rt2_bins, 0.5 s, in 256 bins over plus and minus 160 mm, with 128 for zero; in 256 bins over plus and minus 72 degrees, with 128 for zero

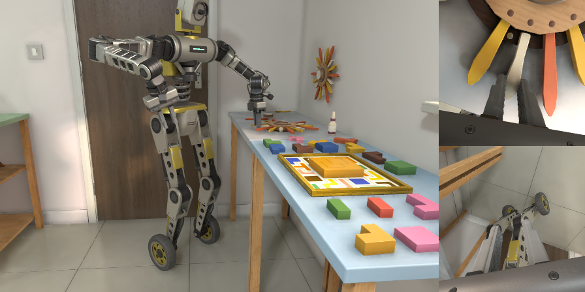R 382 -410 941, -8 39 -92, -30 -89 -35, 28. L 373 151 853, 3 5 -100, 86 -52 0, 16. Base. Camera 1255 -1100 1145, -65 71 -26, 74 67 0

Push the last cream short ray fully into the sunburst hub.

0 128 128 128 128 128 128 190 137 143 128 128 127 129 237 128 128 128
